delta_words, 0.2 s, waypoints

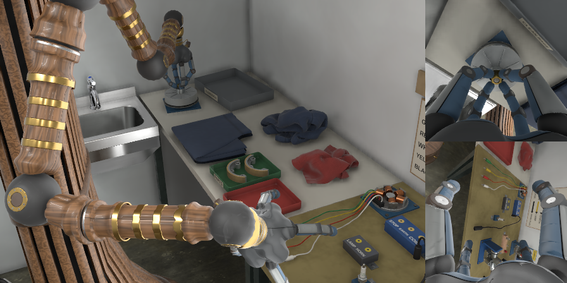R 116 757 884, 40 68 61, 91 -37 -19, 195, tips 0 -110 179, 109 0 179, 0 109 179, -109 0 179. L -193 863 2080, 0 100 0, 93 0 36, 24, tips 0 22 177, 22 1 178, -2 -21 177, -22 0 178. Base. Camera 962, -3 49 87, 100 5 0

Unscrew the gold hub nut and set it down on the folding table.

R right 0 L right 1 up 1 near 1 cw 21 open 13t500508501i508499501m501491501r492500501 B500500500
